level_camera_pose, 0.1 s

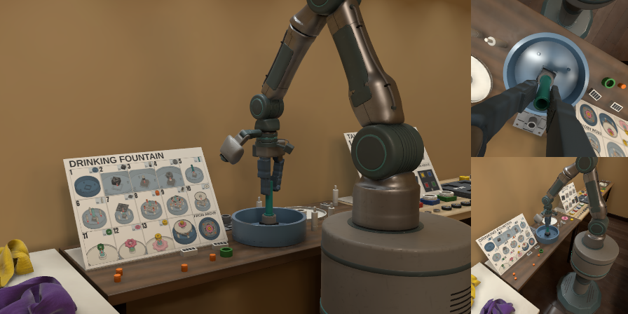R 90 326 1532, 0 100 1, -73 0 -69, 22. Base. Camera 470, 0 14 99, 100 1 0
R522581633500600501427500431022 B500500500

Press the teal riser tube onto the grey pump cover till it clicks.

R522582633500600500427500431030
